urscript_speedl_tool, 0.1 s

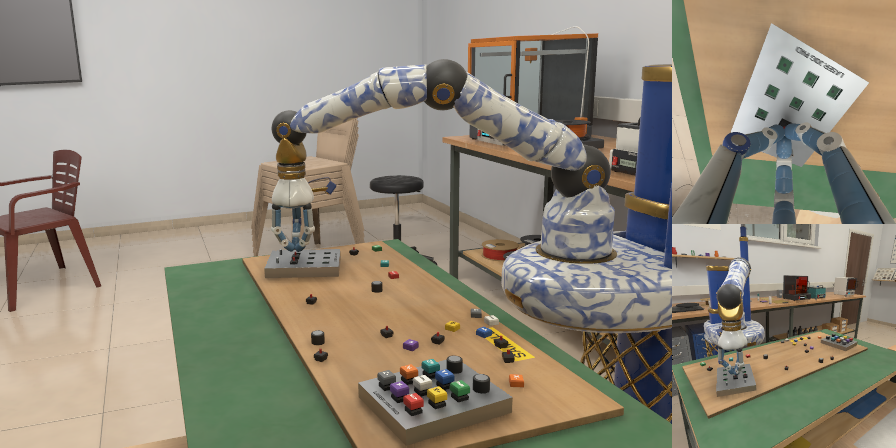R -103 393 1338, -1 100 1, -9 1 -100, 2, tips 0 -8 147, 8 5 147, -8 5 147. Base. Camera 462, -1 25 97, 100 4 0

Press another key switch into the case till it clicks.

speedl(in_tool([-0.001, 0.000, 0.011, 0.00, 0.00, 0.00]), a=5)
rq_move(255)
set_thumb([0.000, 0.000, 0.000])
set_index([-0.016, -0.006, -0.013])
set_middle([0.019, -0.009, -0.013])
set_base([0.000, 0.000, 0.00])
